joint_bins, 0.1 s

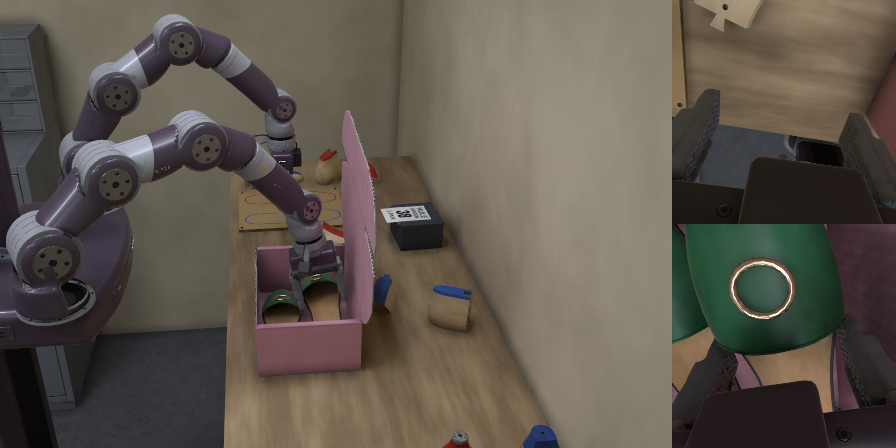R joints -25 48 21 70 -8 32 -57, 538 19 66, 18 0 -98, 98 -1 18, 79. L joints 16 28 17 91 0 45 -16, 471 307 171, 0 0 -100, 1 -100 0, 94. Torso joints 711. Base. Camera 421 -1293 949, 10 88 -47, 99 -11 0

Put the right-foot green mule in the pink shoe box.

128 129 128 127 128 128 128 187 128 128 128 128 128 128 128 254 128 128 128 128
